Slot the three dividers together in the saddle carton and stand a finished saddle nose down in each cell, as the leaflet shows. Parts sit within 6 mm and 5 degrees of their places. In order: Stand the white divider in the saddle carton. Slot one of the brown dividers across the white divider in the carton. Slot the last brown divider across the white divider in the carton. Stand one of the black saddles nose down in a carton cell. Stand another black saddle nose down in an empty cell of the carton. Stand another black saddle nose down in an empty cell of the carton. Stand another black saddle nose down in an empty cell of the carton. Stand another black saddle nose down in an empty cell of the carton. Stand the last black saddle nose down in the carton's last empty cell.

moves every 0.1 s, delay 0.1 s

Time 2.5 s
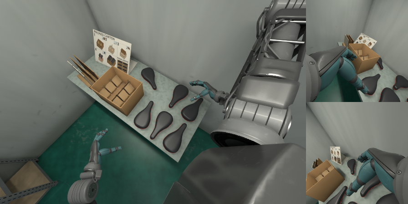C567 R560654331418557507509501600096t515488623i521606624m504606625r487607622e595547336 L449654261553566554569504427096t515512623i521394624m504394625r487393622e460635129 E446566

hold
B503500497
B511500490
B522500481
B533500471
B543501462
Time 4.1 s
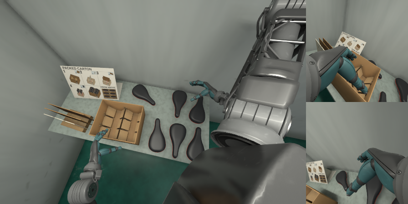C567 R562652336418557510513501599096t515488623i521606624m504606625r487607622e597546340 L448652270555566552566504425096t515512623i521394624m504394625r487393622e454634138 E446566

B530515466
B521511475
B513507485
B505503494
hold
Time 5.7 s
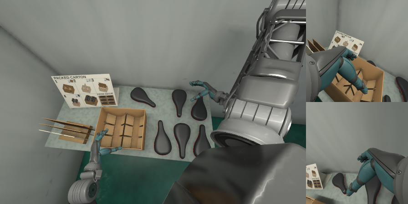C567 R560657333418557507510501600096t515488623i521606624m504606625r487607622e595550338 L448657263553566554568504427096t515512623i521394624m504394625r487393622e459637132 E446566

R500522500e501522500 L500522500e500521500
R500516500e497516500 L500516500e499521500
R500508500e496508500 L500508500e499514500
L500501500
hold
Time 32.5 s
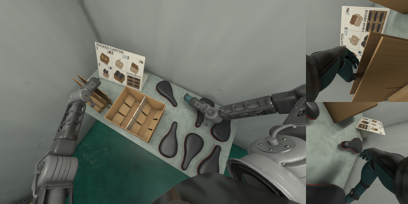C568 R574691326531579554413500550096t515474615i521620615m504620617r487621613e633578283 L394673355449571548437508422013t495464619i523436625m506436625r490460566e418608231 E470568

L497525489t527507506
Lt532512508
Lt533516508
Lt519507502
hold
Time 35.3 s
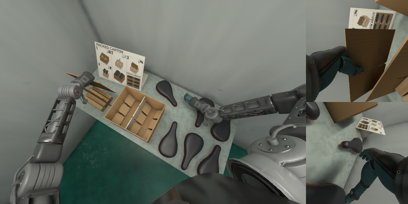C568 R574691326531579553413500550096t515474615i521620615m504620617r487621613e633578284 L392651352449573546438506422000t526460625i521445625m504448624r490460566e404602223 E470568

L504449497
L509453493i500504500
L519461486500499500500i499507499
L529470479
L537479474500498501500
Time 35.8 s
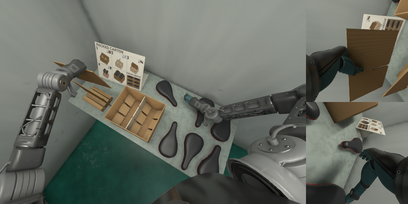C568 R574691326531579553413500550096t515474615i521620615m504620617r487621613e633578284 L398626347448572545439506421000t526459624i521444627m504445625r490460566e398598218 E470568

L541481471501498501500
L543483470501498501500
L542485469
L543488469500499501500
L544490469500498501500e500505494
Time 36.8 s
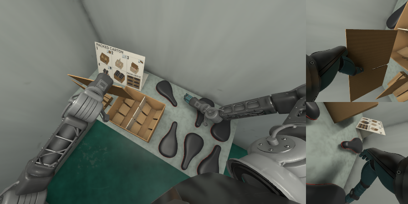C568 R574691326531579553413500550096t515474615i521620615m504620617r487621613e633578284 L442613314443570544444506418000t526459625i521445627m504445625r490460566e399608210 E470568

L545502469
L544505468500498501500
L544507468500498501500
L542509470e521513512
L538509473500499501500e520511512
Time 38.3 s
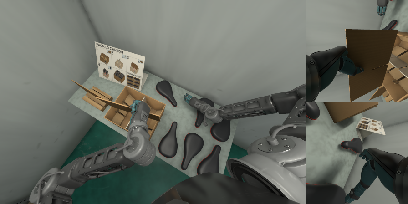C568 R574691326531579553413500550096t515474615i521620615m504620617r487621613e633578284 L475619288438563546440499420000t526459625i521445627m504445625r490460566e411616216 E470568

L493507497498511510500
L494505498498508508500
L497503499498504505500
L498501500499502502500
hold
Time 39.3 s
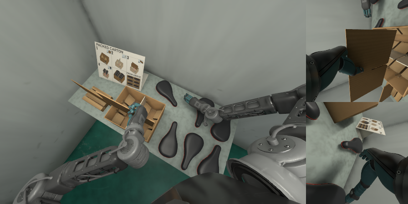C568 R574691326531579553413500550096t515474615i521620615m504620617r487621613e633578284 L472622288437557552431489428000t526459625i521445627m504445625r490460566e405613213 E470568

L500508501499501501500
L500508501
L500510500
L500513500
L501513499
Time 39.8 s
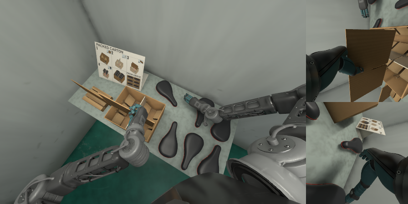C568 R574691326531579553413500550096t515474615i521620615m504620617r487621613e633578284 L472628288437557552431488429000t526459625i521445627m504445625r490460566e405614212 E470568

L501511500
L501508500499500499500
L500506500499500498500
L498504501499500497500
L496504502498500496500
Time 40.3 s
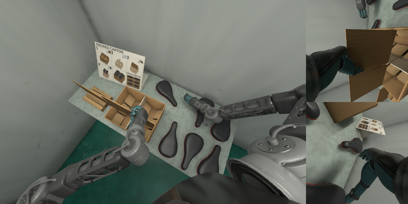C568 R574691326531579553413500550096t515474615i521620615m504620617r487621613e633578284 L472631288438559552430489429000t526459625i521445627m504445625r490460566e405616209 E470568

L495505502498500496500
L495506503498500497500
L496510502499500498500e495497495
L497512502
L498515501500500499500
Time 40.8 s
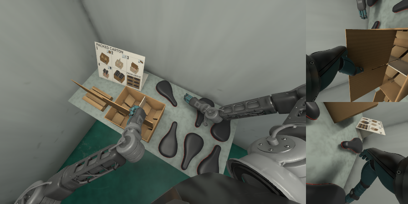C568 R574691326531579553413500550096t515474615i521620615m504620617r487621613e633578284 L470636289441563550430490429000t526459625i521445627m504445625r490460566e403615207 E470568

L499517500
L500515500
L499513500
L499508500
L499505500
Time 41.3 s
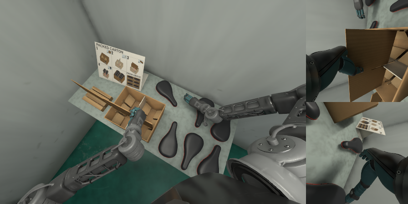C568 R574691326531579553413500550096t515474615i521620615m504620617r487621613e633578284 L470642289441564550430491429000t525459625i521445627m504445625r490460566e403617204 E470568

hold
hold
hold
L500503501498500501500
L500507503497499501500
L501511504497499501500
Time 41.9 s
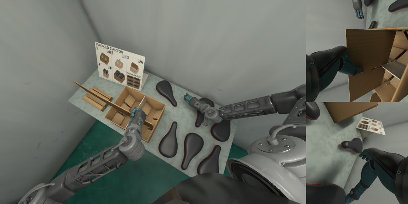C568 R574691326531579553413500550096t515474615i521620615m504620617r487621613e633578284 L471644290441565548430489429000t526459625i521445627m504445625r490460566e404617205 E470568

L501515503498500501500
L501519502
L500523501
L499524500
L499525499
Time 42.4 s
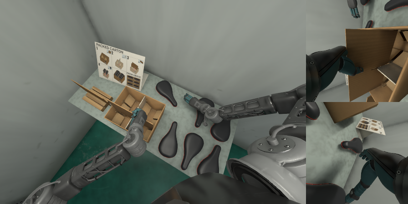C568 R574691326531579553413500550096t515474615i521620615m504620617r487621613e633578284 L471653290440565547430487430000t525459625i521445627m504445625r490460566e406620204 E470568

L499526499
L499528500e503504497
L499530501
L499532501
L499533500
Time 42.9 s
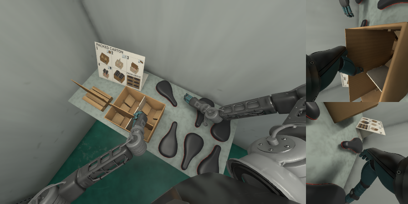C568 R574691326531579553413500550096t515474615i521620615m504620617r487621613e633578284 L471667291440565547430487429000t525459625i521445627m504445625r490460566e408623201 E470568

L499532500
L499528500
L499523500
L499516500
L499510500
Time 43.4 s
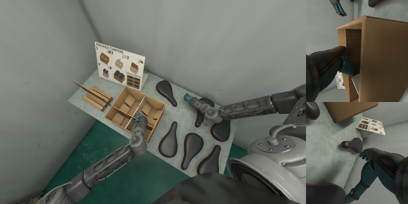C568 R574691326531579553413500550096t515474615i521620615m504620617r487621613e633578284 L471680290440565547430487429000t525459625i521445627m504445625r490460566e411626199 E470568

L499506500
hold
L499502500
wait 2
L499503500t500497499i500502499
Lt501500500i500501500
L501499499t500502500i499498500m500498500
L504494497t500504500i499496500m500495500
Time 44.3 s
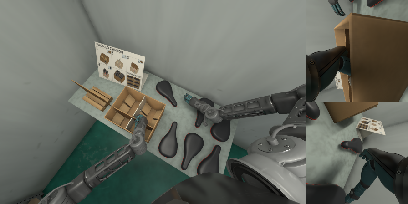C568 R574691326531579553413500550096t515474615i521620615m504620617r487621613e633578284 L471681291440565547430487430000t525460625i521444627m504445625r490460566e411626199 E470568

L509486495500500501500t497510499i499488499m500489500e500498505
L512480494t493510499i501486498m501493500
L512477495t492507500i503488499
L509476496500499500500t493502500i503498498
L498476502500499499500i502503500m501500501
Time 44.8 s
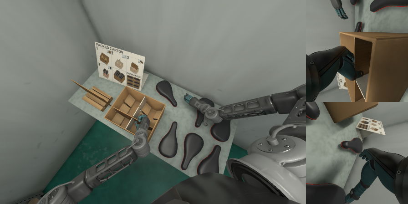C568 R574691326531579553413500550096t515474615i521620615m504620617r487621613e633578284 L476673288440565547430486429022t518471624i522431626m505436625r490460566e412626201 E470568

L486478510500498498500t498499500
L471479518501498498500m501500500
L463481523501498497500t499500500
L458482525501497497500e478480499
L457484526501497497500i501501500e479479500
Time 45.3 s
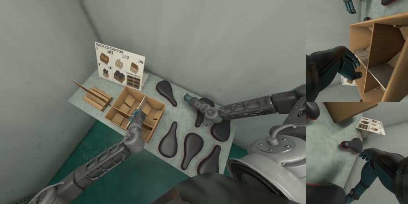C568 R574691326531579553413500550096t515474615i521620615m504620617r487621613e633578284 L462661297441567545433490427019t515470624i523435626m506437625r490460566e404618201 E470568

L456486527502497497500e481480499
L455489527502497496500
L455492526501497496500
L455493527501497497500
L455496527501497497500
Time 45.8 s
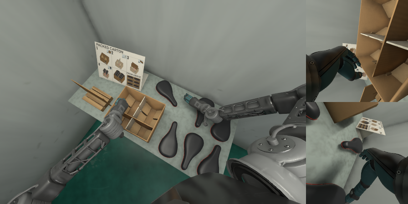C568 R574691326531579553413500550096t515474615i521620615m504620617r487621613e633578284 L441656310443569543436495423019t515470624i524436626m506436625r490460566e396609201 E470568

L455499527501497497500
L455501527502497496500
L455503527502498496500
L455506526501498497500e497489511
L456508526501497497500e500490514
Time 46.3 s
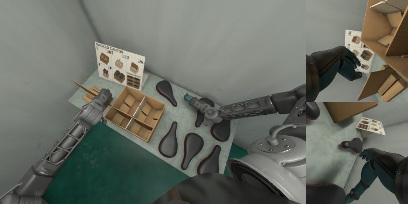C568 R574691326531579553413500550096t515474615i521620615m504620617r487621613e633578284 L417656324445572542440501420019t515470624i524436626m506436625r490460566e394604204 E470568

L459509525502497497500e502492515
L463510522501498497500e504494515
L472507516501498498500e503495513
L483504510e503497509
L492503505
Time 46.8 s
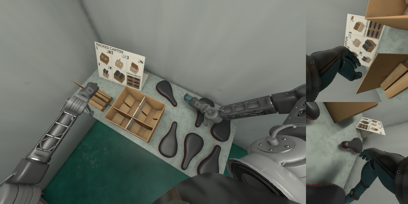C568 R574691326531579554413500550096t515474615i521620615m504620617r487621613e633578284 L398660336447574541444506417019t515470624i524436626m506436625r490460566e395601212 E470568

hold
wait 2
L500500500
hold
L498503500501500499500
L496507500502500499500
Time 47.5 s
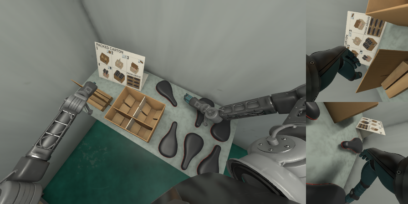C568 R574691326531579553413500550096t515474615i521620615m504620617r487621613e633578284 L397661337447574542444506417019t515470624i524436626m506436625r490460566e395601212 E470568

L493513501502501499500
L491517503502501499500
L491517505502500499500
L492517505501500499500
L493517505
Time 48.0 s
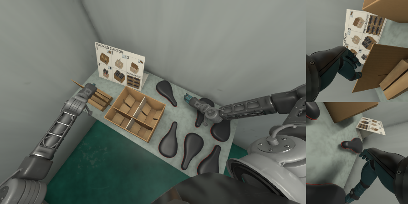C568 R574691326531579553413500550096t515474615i521620615m504620617r487621613e633578284 L393669338448573544444510418019t515470624i524436626m506436625r490460566e398603214 E470568

L492516505
L494512504
L496507502
L498503501
hold
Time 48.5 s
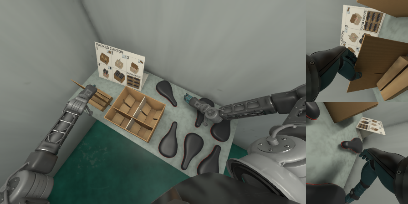C568 R574691326531579553413500550096t515474615i521620615m504620617r487621613e633578284 L390675340449574545443510418019t515470624i524436626m506436625r490460566e401603218 E470568

hold
hold
Lt501491500i497507500m497508501
hold
Li498507500m498508500
Lt500496500i499505499
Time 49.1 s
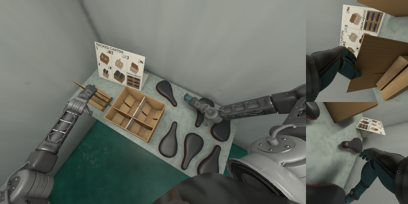C568 R574691326531579553413500550096t515474615i521620615m504620617r487621613e633578284 L390675340449574544443510418005t516463624i521442626m504443626r490460566e401603218 E470568

hold
Lt499498500m501502499
Lt499497499m501503498
Lt499496499i500502500
Lt499495498i500503500m500503498
Lt499494498m500504498
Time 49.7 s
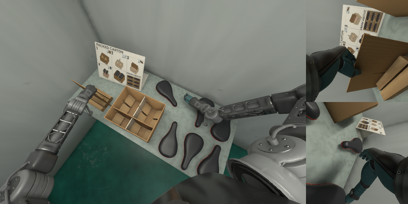C568 R574691326531579553413500550096t515474615i521620615m504620617r487621613e633578284 L390675340449574544443510418001t515461625i521445626m504445625r490460566e401603218 E470568

Lm499504499
Lt498494498i500503499
hold
L500496500
L500491500
L500482501
L501474501
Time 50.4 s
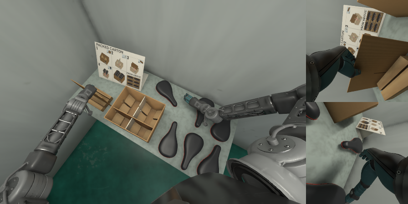C568 R574691326531579553413500550096t515474615i521620615m504620617r487621613e633578284 L390673340449574544443510418000t514461624i521446626m503446626r490460566e399602217 E470568

L500465500
L500458500
L501451498
L504447496
L508447491500500501500
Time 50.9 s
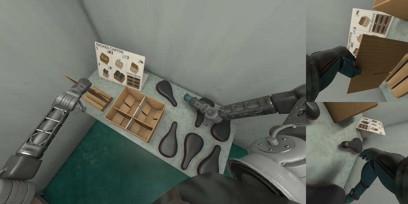C568 R574691326531579553413500550096t515474615i521620615m504620617r487621613e633578284 L391651340449573544443510418000t514461624i521446626m503446626r490460566e391592212 E470568

L513449486
L517451482500499501500e486482483
L520454479500499501500e488483484
L526457479500499501500e491486486
L532462479500499501500e494490491
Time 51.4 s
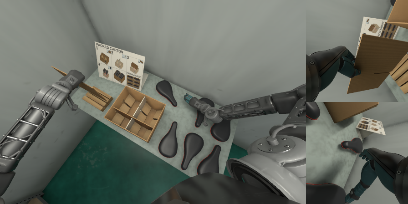C568 R574691326531579553413500550096t515474615i521620615m504620617r487621613e633578284 L400623330447572544444509418000t514461624i521446626m503446626r490460566e384583204 E470568

L539468480500499502500e497494496
L543473480500499502500e499495501
L547478482500499501500
L550485483500499501500
L553492485500499501500
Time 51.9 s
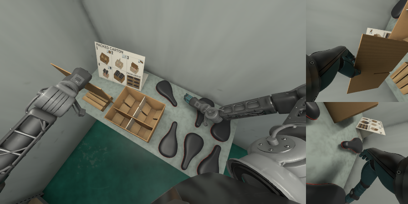C568 R574691326531579553413500550096t515474615i521620615m504620617r487621613e633578284 L420610320444571543445508417000t514461624i521446626m503446626r490460566e384581205 E470568

L554497486500499501500
L555500487500499501500
L555502488e517506530
L555507489500500501500
L554510490500500502500
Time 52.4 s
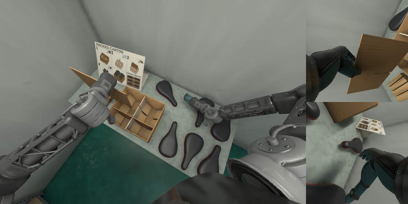C568 R574691326531579553413500550096t515474615i521620615m504620617r487621613e633578284 L449609313442570543446507416000t514461624i521446626m503446626r490460566e393586219 E470568

L554513491
L554514492500499501500
L552514492e535511531
L548512493e534508527
L535509495500500501500
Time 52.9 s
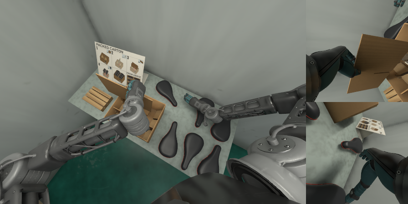C568 R574691326531579553413500550096t515474615i521620615m504620617r487621613e633578284 L477615308440568542447506415000t514461624i521446626m503446626r490460566e410592236 E470568

L523507496
L511504498
L504501499
hold
hold
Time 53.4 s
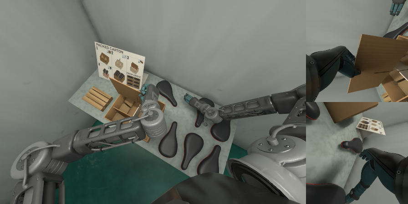C568 R574691326531579553413500550096t515474615i521620615m504620617r487621613e633578284 L486618306440568542447506415000t514461624i521446626m503446626r490460566e415594239 E470568

L500503500
L501507500500502501500
L501509500
L500509500500502501500
L500511500
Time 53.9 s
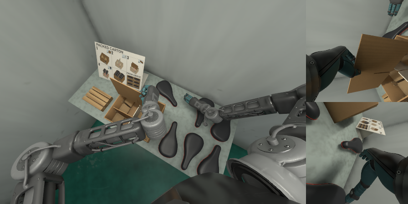C568 R574691326531579553413500550096t515474615i521620615m504620617r487621613e633578284 L486621306440567544445505416000t514461624i521446626m503446626r490460566e415595238 E470568

L500513500500501500500
L501513499
L501510499
L501508500500500499500
L500506500499500498500
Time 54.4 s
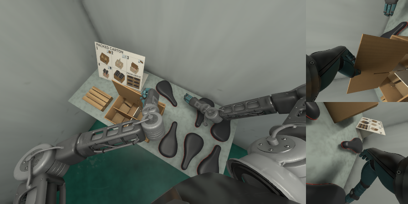C568 R574691326531579553413500550096t515474615i521620615m504620617r487621613e633578284 L486627306441567544444506417000t514461624i521446626m503446626r490460566e415597237 E470568

L498505501499500497500
L496504502498500497500
L494505503498500497500
L494506503498500496500
L495509502
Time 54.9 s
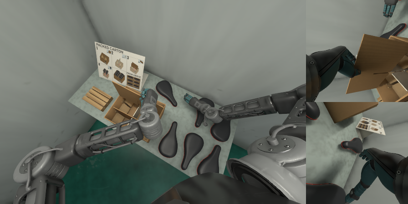C568 R574691326531579553413500550096t515474615i521620615m504620617r487621613e633578284 L485630307444571542445506417000t514461624i521446626m503446625r490460566e413599234 E470568

L496512502e497501497
L498515501500500499500
L499516501
L500516500
L500512500
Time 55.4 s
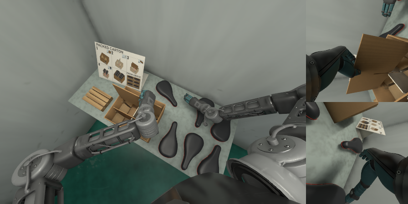C568 R574691326531579553413500550096t515474615i521620615m504620617r487621613e633578284 L483637308446573542445507417000t514461624i521446626m503446625r490460566e412601232 E470568

L500506500
L500503500
hold
hold
hold
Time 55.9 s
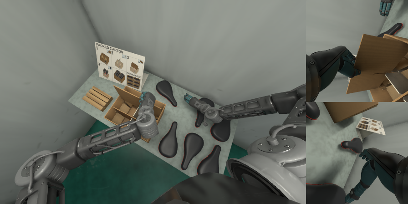C568 R574691326531579553413500550096t515474615i521620615m504620617r487621613e633578284 L484639308446573542445507417000t514461624i521446626m503446625r490460566e412602232 E470568

L500503501499500500500
L499506503498500500500
L499511504497500500500
L499515503497500500500
L499519501
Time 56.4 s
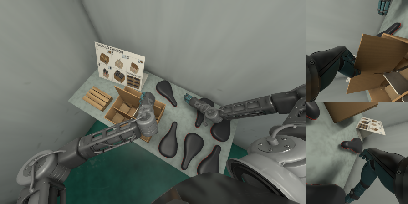C568 R574691326531579553413500550096t515474615i521620615m504620617r487621613e633578284 L483643309446575539445504417000t514461624i521446626m503446625r490460566e413603232 E470568

L499521499500500500500e501505497
L498522497502500499500
L498522497
L498524497502500499500
L499526498
